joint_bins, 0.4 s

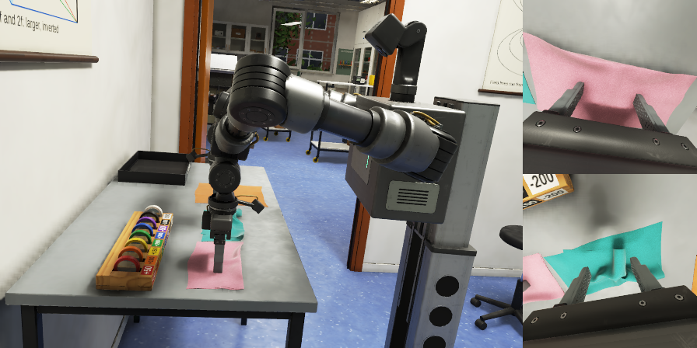R joints 109 6 -118 95 -63 17 -5, 522 -68 63, 0 0 -100, 6 -100 0, 67. L joints 109 22 -127 112 -56 6 0, 482 192 13, 0 0 -100, -7 100 0, 84. Torso joints 689. Base. Camera 406 1113 464, -1 -97 -25, -100 -1 9

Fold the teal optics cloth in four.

128 128 128 128 128 128 128 155 128 129 128 127 128 129 127 188 128 128 128 128
